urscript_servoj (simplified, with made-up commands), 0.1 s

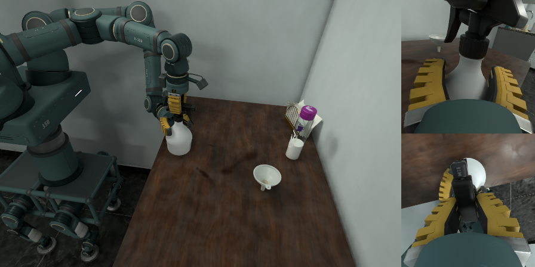R joints -53 97 -99 80 81 89 159, 621 -34 189, 0 0 -100, -11 -99 0, 20. L joints 15 73 15 102 122 63 -17, 622 -35 101, 66 -75 5, -75 -67 0, 58. Torso joints 116. Camera 774 -708 642, -8 77 -64, 99 14 4
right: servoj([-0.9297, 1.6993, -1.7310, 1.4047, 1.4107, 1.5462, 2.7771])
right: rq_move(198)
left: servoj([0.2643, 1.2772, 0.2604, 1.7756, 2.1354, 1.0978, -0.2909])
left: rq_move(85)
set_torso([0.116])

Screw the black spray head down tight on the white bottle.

right: servoj([-0.9255, 1.7004, -1.7295, 1.3982, 1.4122, 1.5446, 2.7762])
right: rq_move(139)
left: servoj([0.2655, 1.2892, 0.2555, 1.7672, 2.1348, 1.0916, -0.2859])
left: rq_move(115)
